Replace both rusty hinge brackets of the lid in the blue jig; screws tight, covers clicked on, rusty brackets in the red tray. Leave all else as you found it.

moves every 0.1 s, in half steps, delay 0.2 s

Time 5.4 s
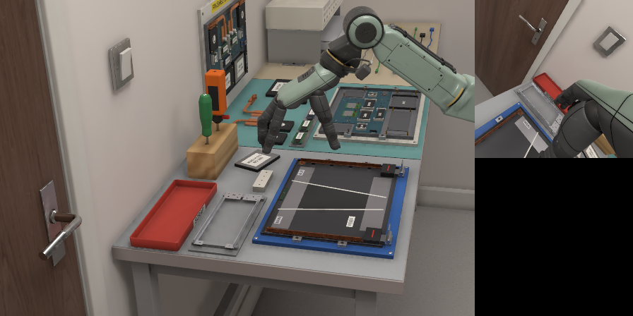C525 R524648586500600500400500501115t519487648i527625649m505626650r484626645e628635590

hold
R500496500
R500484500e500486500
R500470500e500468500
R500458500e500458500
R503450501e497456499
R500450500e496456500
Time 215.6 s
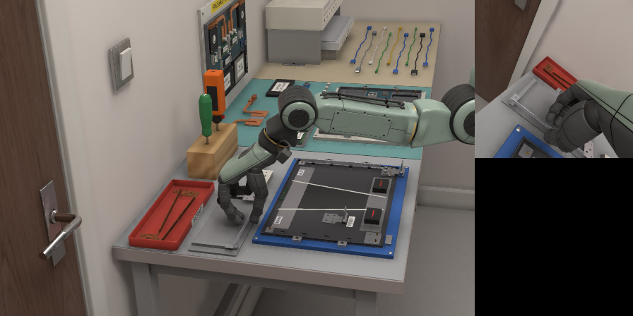C525 R495685579507600499403507524013t519540649i530572650m508572650r487548579e607634582

Rt500505500i500496500m500495500
Rt500505500m500495500
Rt500505500m500495500
Rt500505500i500496500m500495500
Rt500505500i500496500m500495500
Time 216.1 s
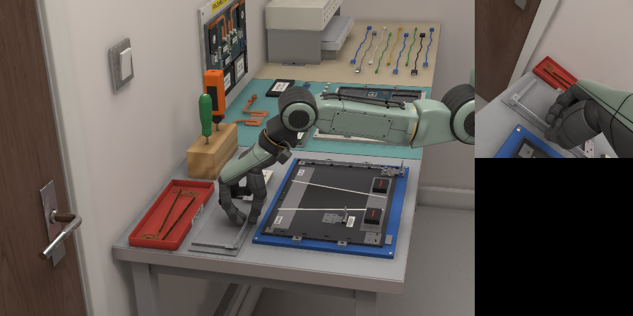C525 R495685579507600499403507524004t519545649i530568650m508567650r487548579e607634582

Rt500501500m500499500
Rt500500499i500496500
Rt500506498i500499500m500497499
Rt501510497i499498499m500496498r500501497
Ri499499499r500500496
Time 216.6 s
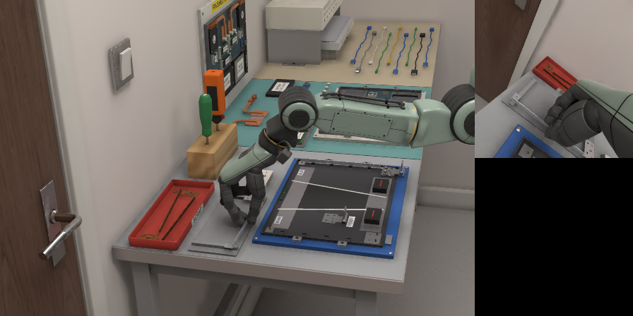C525 R495685579507600499403507524000t519546649i531564650m508565650r487548579e607634582

hold
Ri500497499m499497499r500500497
Rt501509497m499496499r500500497
R500494500t501510497r500500497e500492500
R500480500t501512496i499496498m500496498r500501497e500478500
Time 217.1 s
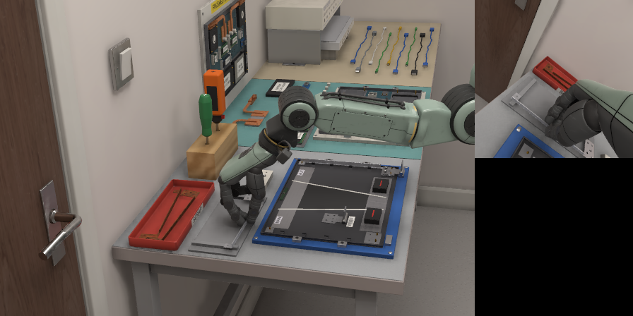C525 R495685579506600499403507524000t520547649i531565650m508564649r487549574e607634582

R500462500e500464500
R500450500t501512496i499495498m500495498r500501497e500458500
R500448500e500458500
R500456500r500501497e500460500
R500462500e500460500
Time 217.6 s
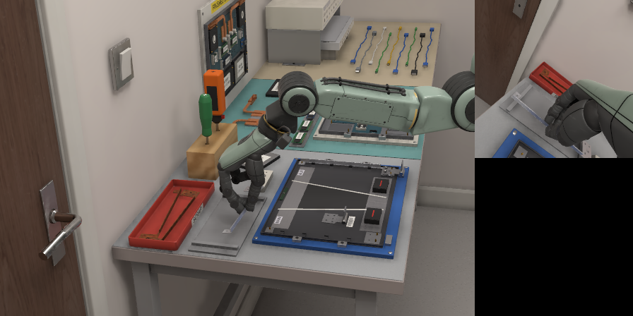C525 R495675579506600499403507524000t520548649i531565650m509564650r487550570e607625582

R500462500e500460500
R500458500e500460500
R500460500m499494497r500501499e500460500
R500464500e500460500
R500474500e502462500
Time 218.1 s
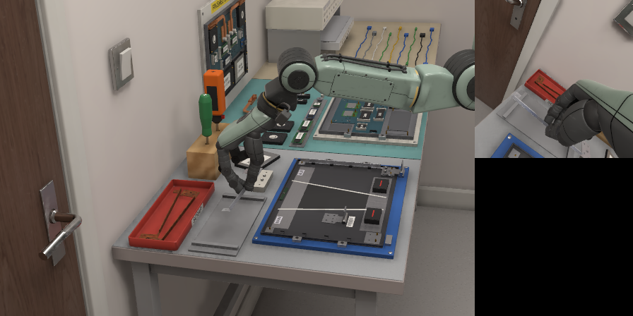C525 R495664579507600499403507524000t520548649i531565650m509564650r487551568e607614582

R500488500e502476500
hold
hold
hold
hold
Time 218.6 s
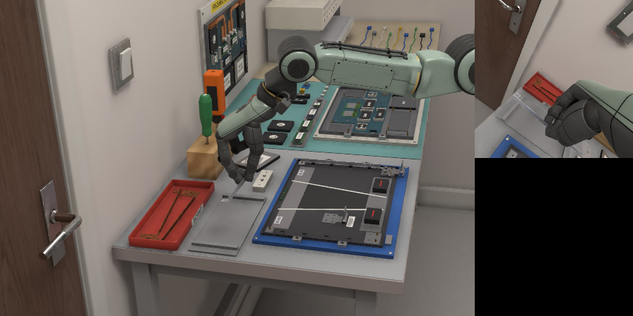C525 R495660579507600499403507524000t520548649i531565650m509564650r487552567e607609582

R506500497500508500500
R511502494500516500500
R519506489500524500500
R526508486502530500500
R528510485502534500500
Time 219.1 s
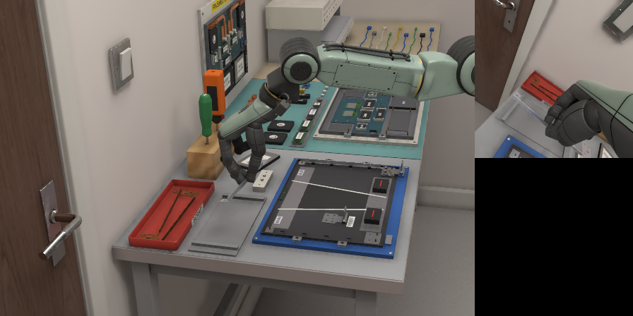C525 R498661577506600498407507535000t520548649i531565650m509564650r487552567e609610581

R528510485502536500500
R528508487502536498500
R528510485502536498500
R526510486502536498500
R528510485504536497500
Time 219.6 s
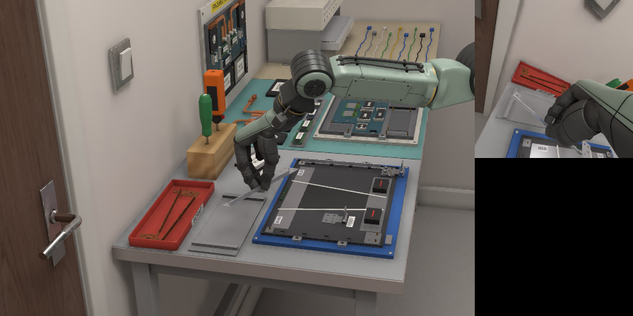C525 R505664573506600497424506564000t520548649i531565650m509564650r487552567e612611576

R528510485504536497500
R528510485502536500500
R526508488502536500500
R526510486502536498500
R526510486502536498500
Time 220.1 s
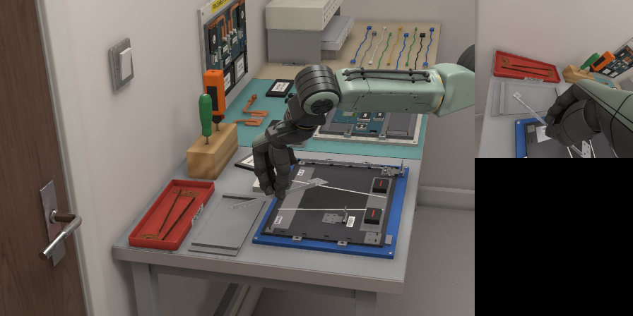C525 R513667570505600497450505587000t520548649i531565650m509564650r487552567e611610572

R528510485502536498500
R528510485502536498500
R528508485502534498500
R528510487502534498500
R526510486502536498500
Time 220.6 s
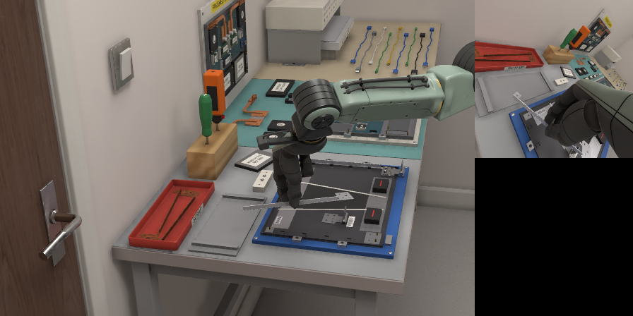C525 R521669566505600497482504598000t520548649i531565650m509564650r487552567e608608568

R524510486502536498500
R524512488502536498500
R521516491500532498500
R515520492500524500500
R511526494500514500500
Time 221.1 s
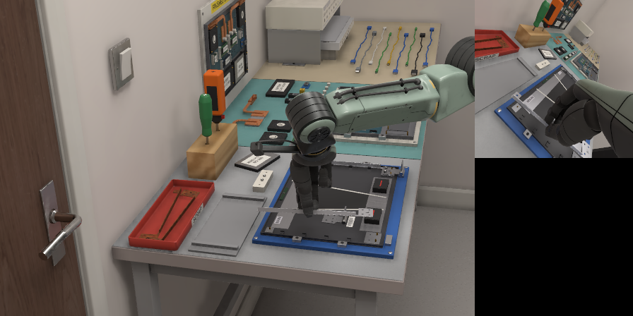C525 R527673562505600496516503599000t520548649i531565650m509564650r487552567e604605565

R510528496
R506526497
R502522498
R500512500
hold
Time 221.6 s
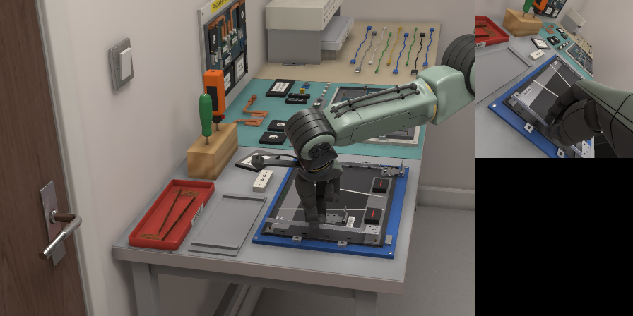C525 R529680561504600496522503597000t520548649i531565650m509564650r487552567e602604564

hold
hold
R500504500504500497500
R500508500508500497500
R500508500
R500508500
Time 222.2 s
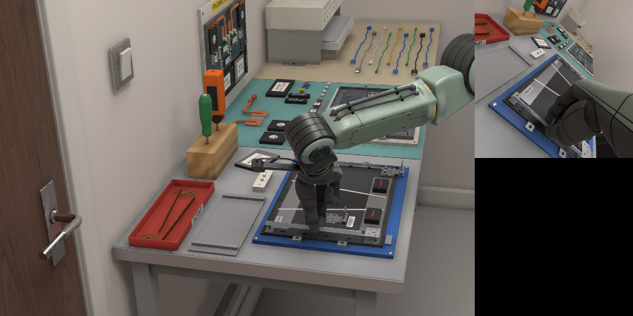C525 R530681561506600498522501598000t520548649i531565650m509564650r487552567e601602563

R500508500
R500506500500498500500
R500504500
hold
hold
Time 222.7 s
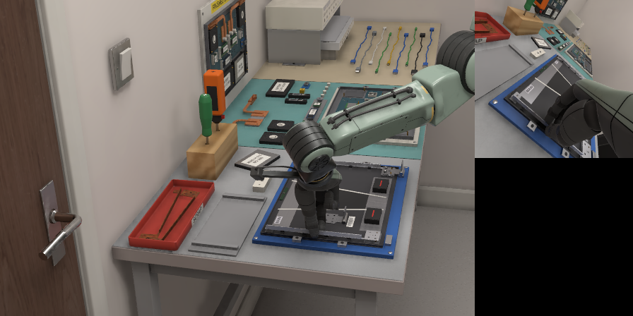C525 R529683562506600500521499598000t520548649i531565650m509564650r487552567e600602562

hold
R500502500t501508498i499496499m499495498
Rt500503499i500499499m500498499
Rt500500499i500501500m500501500
Rt500499500
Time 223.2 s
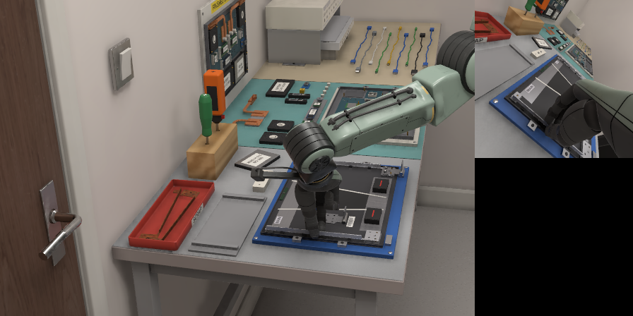C525 R530684561506600500521499598000t520548649i531565650m508563650r487552567e600602562

Ri500501500m500501500
Rt500499500i500501500m500501500
Rt500498500i500503500m500503500
Rt500494500i500506500m500507500r500499504
Rr500499506
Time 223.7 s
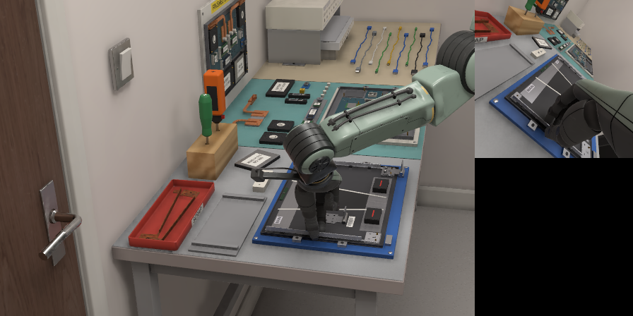C525 R529684561506600500521499598001t519546649i531567650m509565650r487552567e600602562

Ri500503500r500499506
Rr500499507
Rr500499506
Rr500498505
hold
